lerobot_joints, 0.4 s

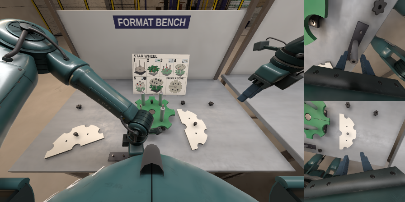R joints 109 78 -86 119 -77 100 19, 372 -331 307, 12 6 -99, 42 -91 0, 35. L joints 107 9 -125 125 -86 68 26, 267 85 90, -3 26 -96, -99 -13 0, 38. Torso joints 414. Base. Head 0 45. Camera 111 0 544, 71 0 -71, 0 -100 0
{"right_j1.pos": 109.4, "right_j2.pos": 77.7, "right_j3.pos": -86.5, "right_j4.pos": 119.4, "right_j5.pos": -77.3, "right_j6.pos": 100.3, "right_j7.pos": 19.1, "right_grip.pos": 32, "left_j1.pos": 107.0, "left_j2.pos": 9.1, "left_j3.pos": -125.2, "left_j4.pos": 125.5, "left_j5.pos": -86.3, "left_j6.pos": 67.6, "left_j7.pos": 25.9, "left_grip.pos": 35, "t1.pos": 414.0, "forward.pos": 0.0, "left.pos": 0.0, "turn_left.pos": 0.0, "pan.pos": 0.0, "tilt.pos": 45.0}

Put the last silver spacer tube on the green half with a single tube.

{"right_j1.pos": 109.4, "right_j2.pos": 77.7, "right_j3.pos": -86.5, "right_j4.pos": 119.4, "right_j5.pos": -77.2, "right_j6.pos": 100.3, "right_j7.pos": 19.1, "right_grip.pos": 32, "left_j1.pos": 107.0, "left_j2.pos": 9.1, "left_j3.pos": -125.2, "left_j4.pos": 125.5, "left_j5.pos": -86.3, "left_j6.pos": 67.6, "left_j7.pos": 25.9, "left_grip.pos": 0, "t1.pos": 413.9, "forward.pos": 0.2, "left.pos": 0.1, "turn_left.pos": 0.0, "pan.pos": 0.0, "tilt.pos": 44.8}
